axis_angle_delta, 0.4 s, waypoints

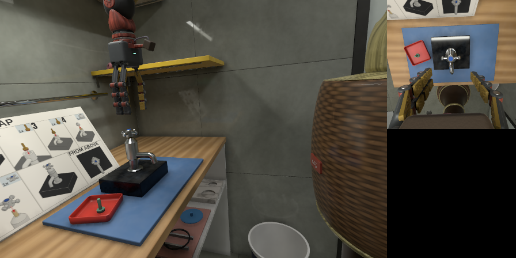R 681 -73 1082, 1 0 -100, -11 -99 0, 86. Base. Camera 366 474 1131, 24 -95 -21, -97 -22 -9

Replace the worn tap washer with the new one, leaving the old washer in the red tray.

position: -6.5 0.7 2.5; rotation: -0.06 0.86 -0.51 0.3; gripper: 9.0
base: 0.0 0.0 0.0
